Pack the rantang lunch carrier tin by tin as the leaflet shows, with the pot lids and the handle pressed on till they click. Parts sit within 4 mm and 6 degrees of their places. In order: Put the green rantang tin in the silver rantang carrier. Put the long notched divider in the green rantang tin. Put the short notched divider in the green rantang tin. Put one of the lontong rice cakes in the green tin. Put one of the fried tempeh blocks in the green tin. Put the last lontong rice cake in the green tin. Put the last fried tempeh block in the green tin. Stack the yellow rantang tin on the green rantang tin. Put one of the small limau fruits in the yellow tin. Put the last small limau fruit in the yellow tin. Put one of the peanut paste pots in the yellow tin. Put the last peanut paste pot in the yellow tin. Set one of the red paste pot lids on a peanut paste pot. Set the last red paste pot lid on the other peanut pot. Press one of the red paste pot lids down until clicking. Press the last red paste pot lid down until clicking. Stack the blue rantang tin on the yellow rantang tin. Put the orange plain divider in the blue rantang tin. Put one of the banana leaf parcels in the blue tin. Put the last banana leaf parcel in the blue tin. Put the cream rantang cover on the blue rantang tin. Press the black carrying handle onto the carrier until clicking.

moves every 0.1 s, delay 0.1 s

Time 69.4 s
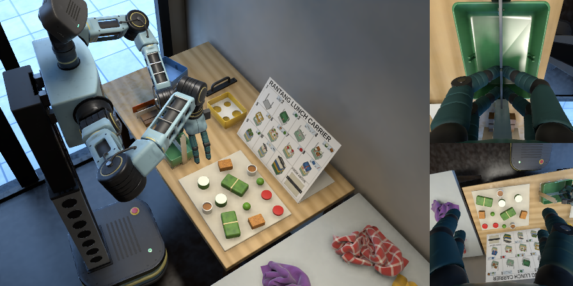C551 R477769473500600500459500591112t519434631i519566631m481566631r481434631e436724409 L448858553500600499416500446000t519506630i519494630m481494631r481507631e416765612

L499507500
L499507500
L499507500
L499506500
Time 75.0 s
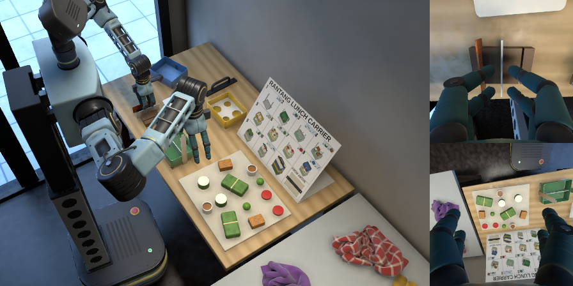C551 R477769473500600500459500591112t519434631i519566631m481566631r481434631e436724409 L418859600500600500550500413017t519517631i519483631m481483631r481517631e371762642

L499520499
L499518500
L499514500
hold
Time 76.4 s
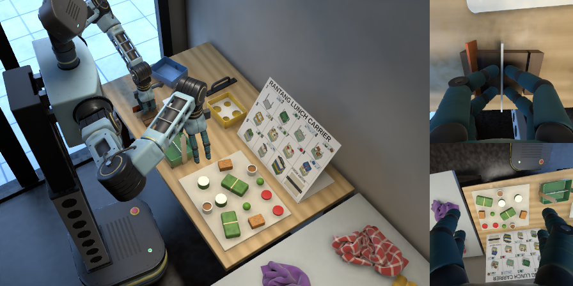C551 R477769473500600500459500591112t519434631i519566631m481566631r481434631e436724409 L418867600500600500550500413004t519510631i519490631m481487631r481511631e374765641

Lt500495500i500505500m500504500r500495500
Lt500500499i500501499m500504500r500499500
Lm500504500
Lt500497499i500505498m500501500r500497499
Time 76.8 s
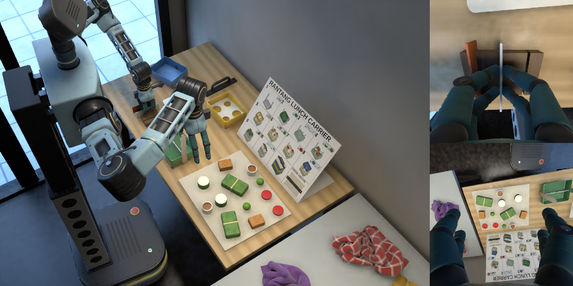C551 R477769473500600500459500591112t519434631i519566631m481566631r481434631e436724409 L418867600500600500550500413001t519508632i519492632m481491631r481508632e374765641

Lt500487495i500519491m500514493r500483492
Lt500478489i500531481m500526483r500470481
L499498500t500474483i500538471m500534474r500463472
L499489500t500475484r500465473e499493502
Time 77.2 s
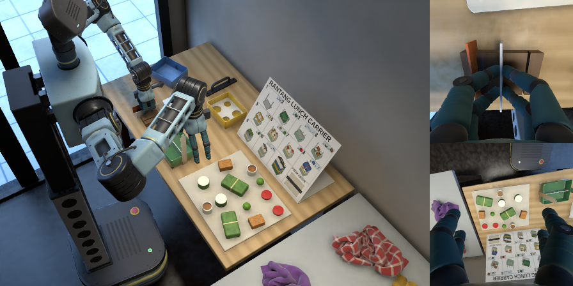C551 R477769473500600500459500591112t519434631i519566631m481566631r481434631e436724409 L418867600500600500550500413000t519506631i519493632m481493630r481506631e374765641

L500477499e496489503
L507464497e497484504
L516456492
L531458486
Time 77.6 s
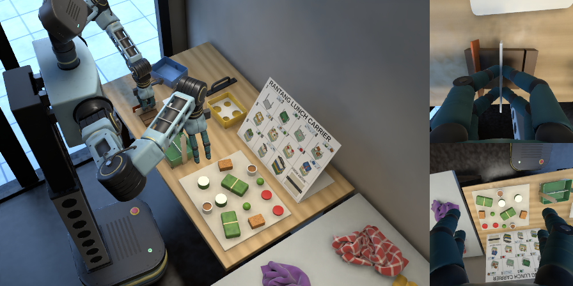C551 R477769473500600500459500591112t519434631i519566631m481566631r481434631e436724409 L419859599500600500550500413000t519506630i519493631m481493630r481506631e372760642

L543465480500499500500
L553474475
L557480472
L558483470
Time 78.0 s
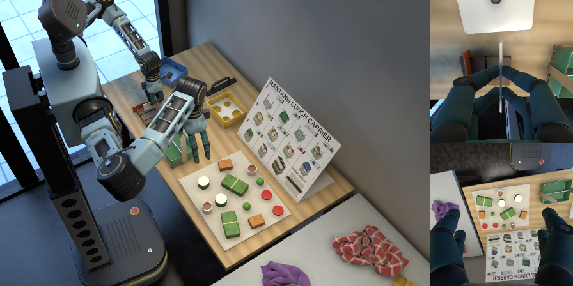C551 R477769473500600500459500591112t519434631i519566631m481566631r481434631e436724409 L434848593500600500550500414000t519506630i519493631m481493630r481506631e386759638

L557485468500499500500
L554486464e551500468
L548487459500498499500e549499464
L537488450e543501463
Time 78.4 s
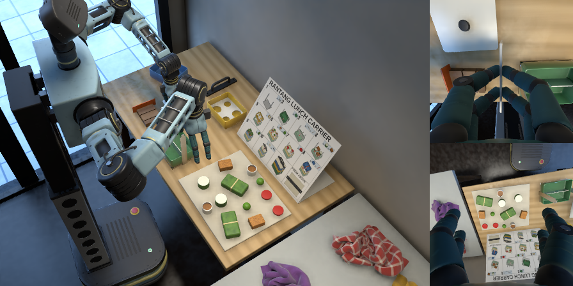C551 R477769473500600500459500591112t519434631i519566631m481566631r481434631e436724409 L454843582499600500551501414000t519506630i519493631m481493630r481506631e404759628

L523490443500498498500
L504494438500498499500
L489500439500497499500
L475513447
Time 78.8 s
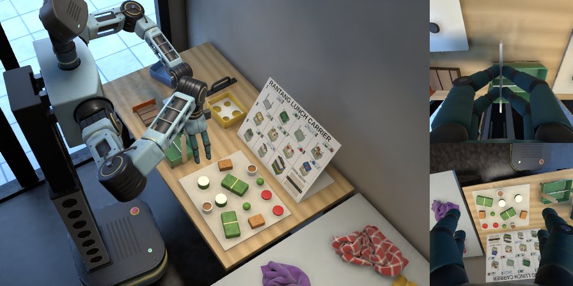C551 R477769473500600500459500591112t519434631i519566631m481566631r481434631e436724409 L461840562499600500553501415000t519506630i519493631m481493630r481506631e415761616

L468525458500498498500
L472532474502499495500
L481532487504499492500
L490522495504500493500
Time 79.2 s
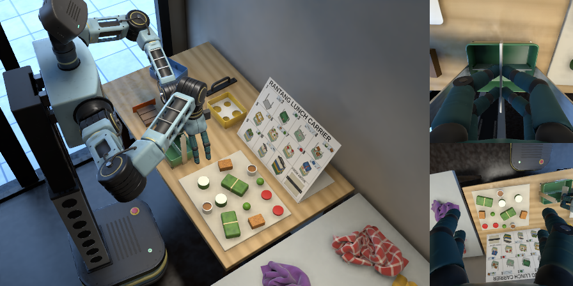C551 R477769473500600500459500591112t519434631i519566631m481566631r481434631e436724409 L453848549503600502555500417000t519506630i519493631m481493630r481506631e418766610

hold
L498503500
hold
hold
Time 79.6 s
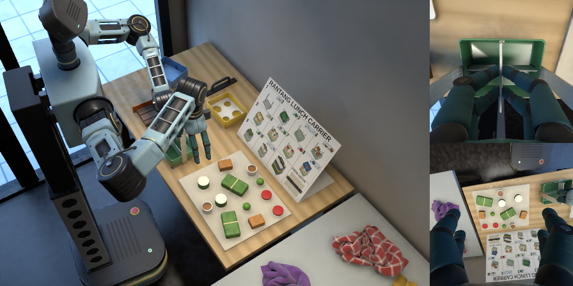C551 R477769473500600500459500591112t519434631i519566631m481566631r481434631e436724409 L451853548507600505555500417000t519506630i519493631m481493630r481506631e418768609

hold
L499501500501500501500
L499503499502500501500
L499505499502500501500
L498506499
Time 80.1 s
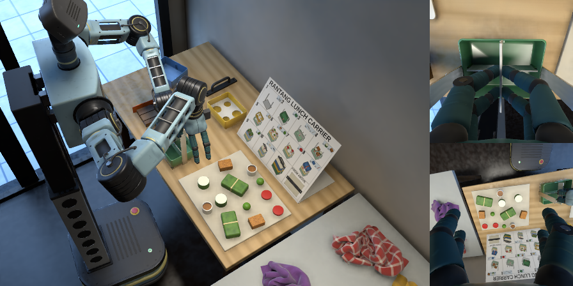C551 R477769473500600500459500591112t519434631i519566631m481566631r481434631e436724409 L451853548506600506555502417000t519506630i519493631m481493630r481506631e418768608

L497506499
L497506500500500501500
L499506501499500502500
L500506501498500503500
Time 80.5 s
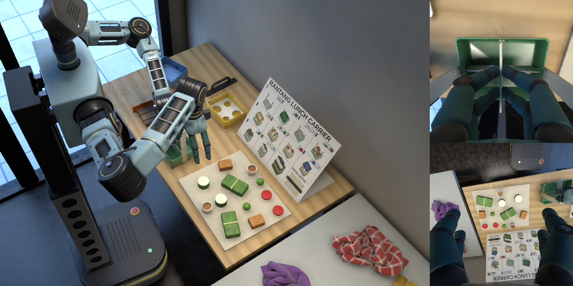C551 R477769473500600500459500591112t519434631i519566631m481566631r481434631e436724409 L451856547505600507555503417000t519506630i519493631m481493630r481506631e418769607

L501506502497500504500
L501506502497500505500t500476485m500534474r500466474
L501506502497499504500
L501506501
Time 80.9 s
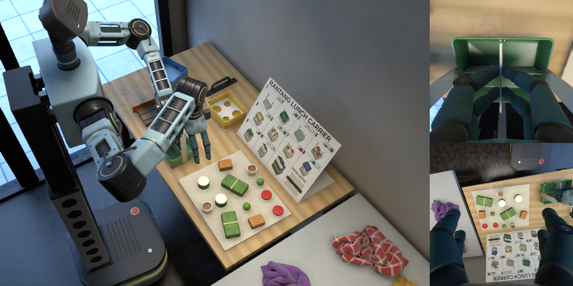C551 R477769473500600500459500591112t519434631i519566631m481566631r481434631e436724409 L452858548500600504555503417000t519506630i519493631m481493630r481506631e418771606

L500506501499500501500
L499507501
L499507501
L499507501
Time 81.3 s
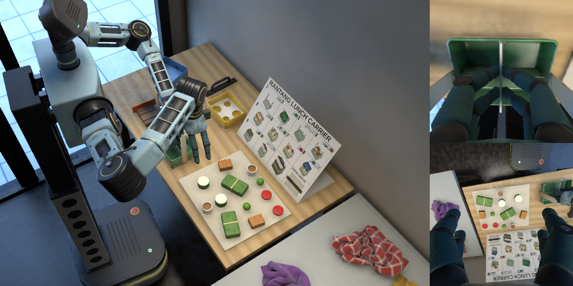C551 R477769473500600500459500591112t519434631i519566631m481566631r481434631e436724409 L452860548498600503555503417000t519506630i519493631m481493630r481506631e418772606

L499506500
L499506500
L499506500
L499507501
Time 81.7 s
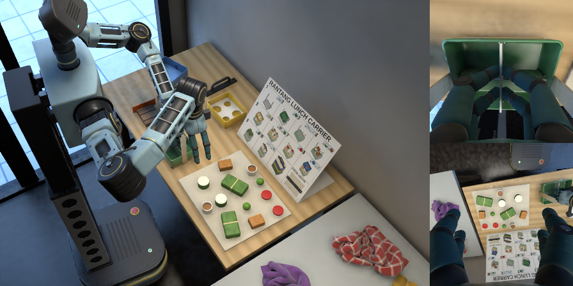C551 R477769473500600500459500591112t519434631i519566631m481566631r481434631e436724409 L452863548498600503555503417000t519506630i519493631m481493630r481506631e418774605

L499507501
L498507501
L499506501
L499506501
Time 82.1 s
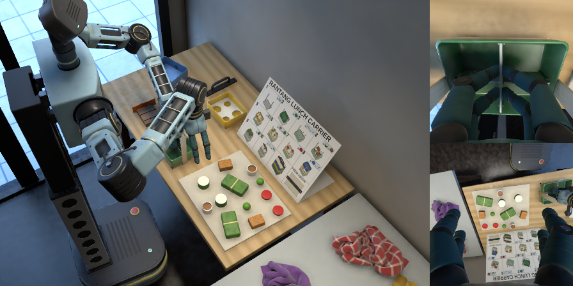C551 R477769473500600500459500591112t519434631i519566631m481566631r481434631e436724409 L452865548498600503555503417000t519506630i519493631m481493630r481506631e417775604

L499504500t500477486
hold
hold
Lt500482490i500530481m500527482r500473482
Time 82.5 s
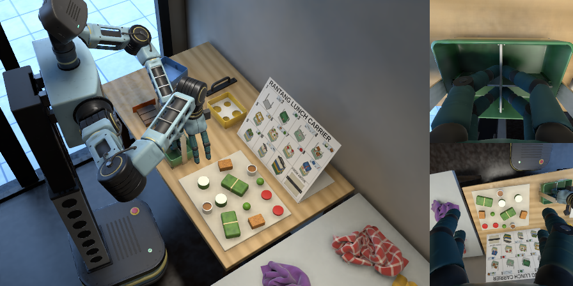C551 R477769473500600500459500591112t519434631i519566631m481566631r481434631e436724409 L452866548498600503555503417000t519506630i519493631m481493630r481506631e417775604

Lt500494497i500511495m500510495r500490495
Lt500501500i500499500m500499500r500501500
Lt500503500i500497500m500497500r500503500
Lt500505500i500495500m500495500r500505500
Lt500508500i500492499m500492500r500508500
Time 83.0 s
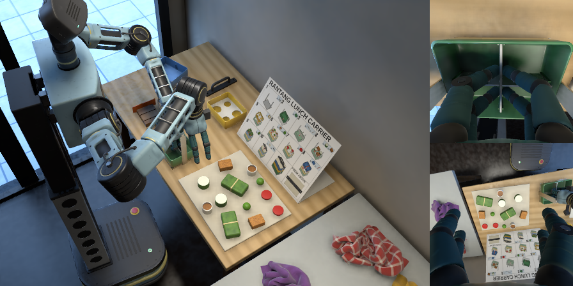C551 R477769473500600500459500591112t519434631i519566631m481566631r481434631e436724409 L452866548498600503555503417003t519509631i519490632m481490630r481509631e417775604

hold
Lt500504500i500496499m500497500r500504500
Lt500501500i500499500
hold
hold
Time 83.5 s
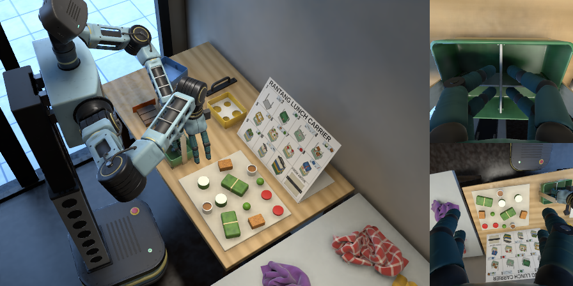C551 R477769473500600500459500591112t519434631i519566631m481566631r481434631e436724409 L452866548498600503555503417015t519515631i519484631m481485631r481515631e417775604

Rt500498499i500502499m500502499r500498499
Rt500491496i500510496m500510496r500490496
Rt500481489i500520489m500520489r500480489 Lm500500501
Rt500476484i500525484m500525484r500475484
Rt500480486i500521485m500521485r500479485
hold
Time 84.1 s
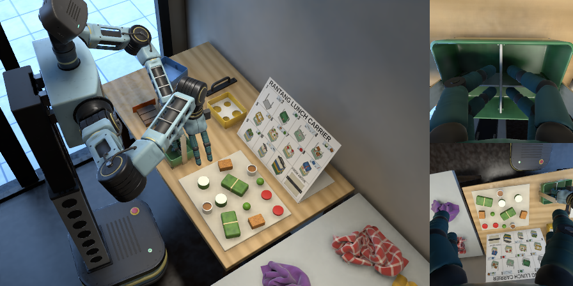C551 R477769473500600500459500591112t519414619i519585621m481585621r481415621e436724409 L452866548498600503555503417015t519515631i519484631m481485631r481515631e417775604

Rt500495496
hold
hold
L499487501
L500473502
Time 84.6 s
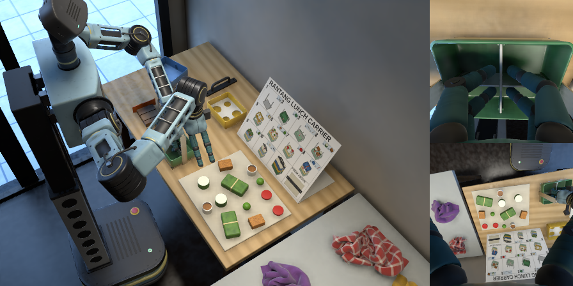C551 R477769473500600500459500591112t519405613i519594613m481594613r481406613e436724409 L452866548498600503555503417015t519515631i519484631m481485631r481515631e417775604

L505456505500499500500
L511446510500498500500
L516441517499497500500
L517440525499497500500
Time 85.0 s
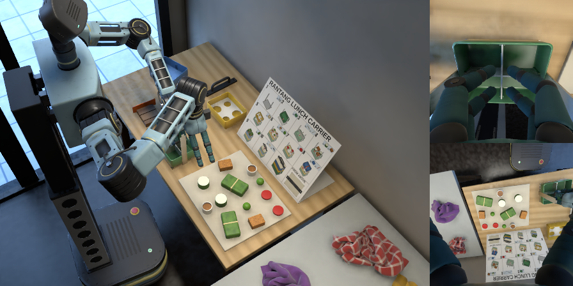C551 R477769473500600500459500591112t519405613i519594613m481594613r481406613e436724409 L454852550499600503556503417014t519515631i519485631m481485631r481515631e418766610

L512444534e490466527
L505448543
L496453550500499500500
L491457555
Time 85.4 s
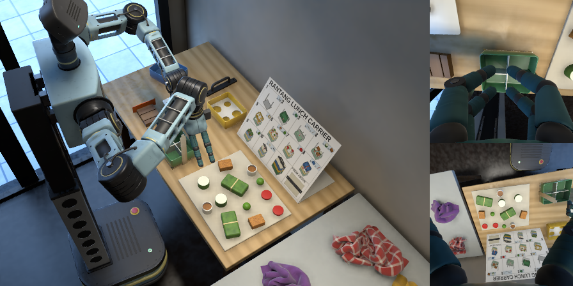C551 R477769473500600500459500591112t519405613i519594613m481594613r481406613e436724409 L458833561499600501558501419014t519515631i519485631m481485631r481515631e412755621

L487461557
L487463558500500501500
L486464559
L486465559500501501500
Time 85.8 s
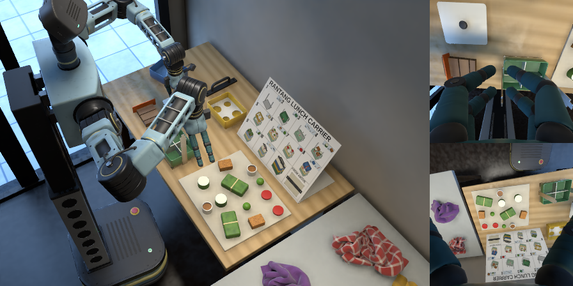C551 R477769473500600500459500591112t519405613i519594613m481594613r481406613e436724409 L455820580500600501559501419014t519515631i519485631m481485631r481515631e398749633

L486466560
L486466560500502501500
L486466560
L486467560500502500500
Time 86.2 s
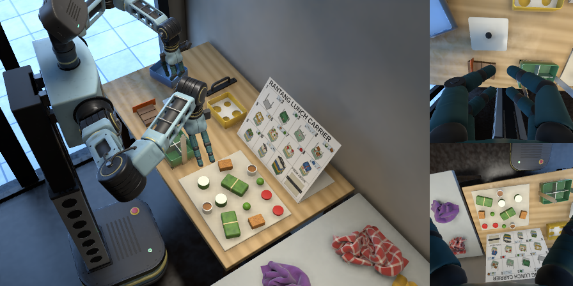C551 R477769473500600500459500591112t519405613i519594613m481594613r481406613e436724409 L450808600500600500557500418014t519515631i519485631m481485631r481515631e383745640

L487467561e464490509
L487467560500501500500
L488470554500501500500
L489475546
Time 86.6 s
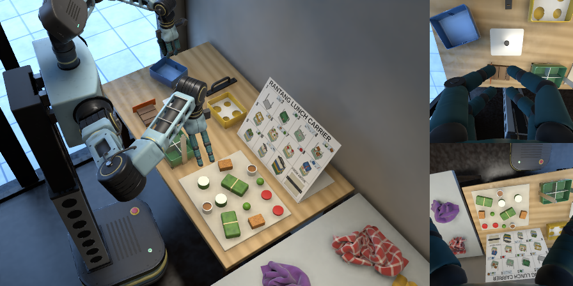C551 R477769473500600500459500591112t519405613i519594613m481594613r481406613e436724409 L446797621501600500556499417014t519515631i519485631m481485631r481515631e371742643

L492483530
hold
hold
hold
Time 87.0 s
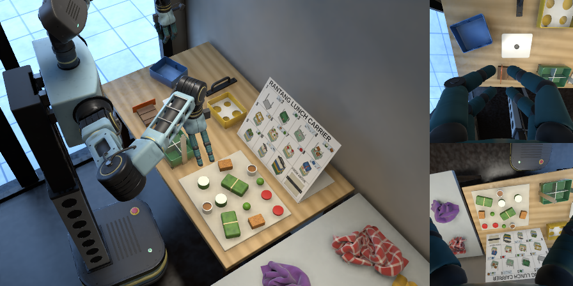C551 R477769473500600500459500591112t519405613i519594613m481594613r481406613e436724409 L444792631501600499555499417014t519515631i519485631m481485631r481515631e368742643

hold
hold
hold
hold
R500502498501501500500
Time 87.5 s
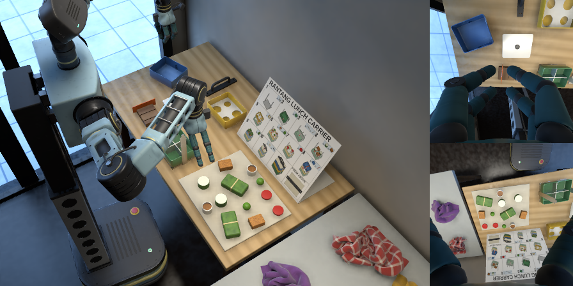C551 R477769473500600500459500591112t519405613i519594613m481594613r481406613e436724409 L444792631500600500556500417014t519515631i519485631m481485631r481515631e368742643

R502506497502501500500
R505512495504502501500e500513495
R507519495505502501500e501518494
R508526496506502502500e502524493
